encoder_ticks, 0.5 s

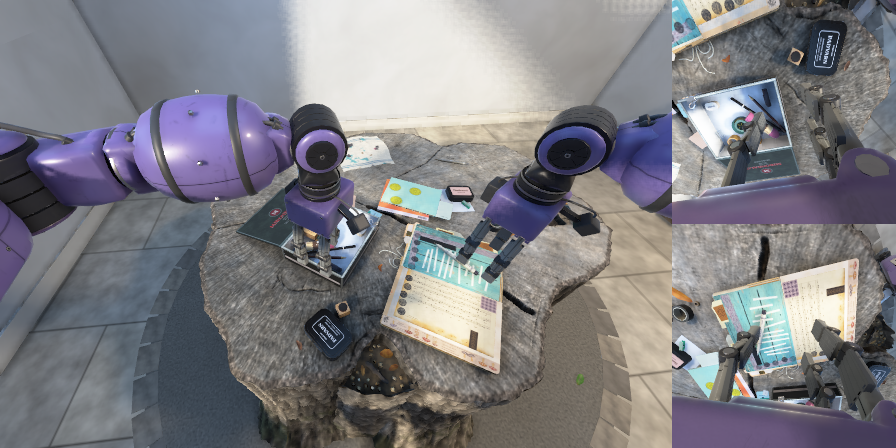R joints 55 97 -22 120 88 -81 9, 509 -337 698, 1 -1 -100, -58 82 -1, 70. L joints 113 50 -72 109 81 -90 138, 554 -13 694, 1 0 -100, -81 59 -1, 58. Torso joints 205. Head -6 49. Camera 244 -8 1123, 66 -7 -75, -10 -99 0
2670,3155,1797,3418,3051,1131,2147,70,3328,2620,1233,3291,2970,1025,3619,58,205,1983,2602

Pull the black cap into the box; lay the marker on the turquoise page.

2655,3209,1825,3459,3101,1145,2167,70,3341,2659,1240,3360,3001,1017,3654,70,204,1982,2603
